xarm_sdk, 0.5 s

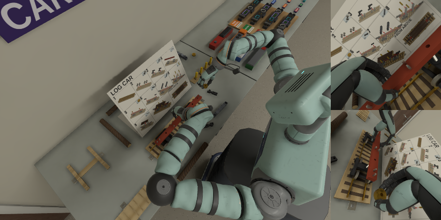R 436 -188 987, 0 0 -100, 64 76 0, 16, tips 12 24 105, 19 54 105, 6 52 105. L 474 22 955, 3 -1 -100, -97 22 -4, 18, tips 13 -23 105, 21 -54 105, 5 -54 105. Base. Camera 321 376 1711, 27 -42 -87, -88 -48 -4
right.set_servo_cartesian([436.3, -188.2, 987.0, 179.9, 0.0, 139.9])
right.set_gripper_position(173)
right.move_thumb(12.3, 24.4, 104.5)
right.move_index(19.5, 54.5, 105.1)
right.move_middle(5.8, 52.5, 104.6)
left.set_servo_cartesian([474.1, 22.0, 955.0, -178.0, 0.0, -102.7])
left.set_gripper_position(195)
left.move_thumb(13.5, -23.2, 104.5)
left.move_index(20.5, -54.2, 105.2)
left.move_middle(5.0, -54.3, 105.0)
base.move(0.0, 0.0, 0.0)

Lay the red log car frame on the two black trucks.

right.set_servo_cartesian([436.7, -187.8, 986.5, 179.9, -0.1, 139.9])
right.set_gripper_position(17)
right.move_thumb(13.9, 36.5, 101.4)
right.move_index(18.4, 47.4, 103.1)
right.move_middle(5.7, 49.0, 103.3)
left.set_servo_cartesian([474.6, 22.7, 948.2, -178.6, 0.2, -102.7])
left.set_gripper_position(42)
left.move_thumb(16.5, -46.3, 96.5)
left.move_index(18.6, -42.4, 101.2)
left.move_middle(4.6, -44.6, 101.1)
base.move(-0.1, 0.2, 0.0)
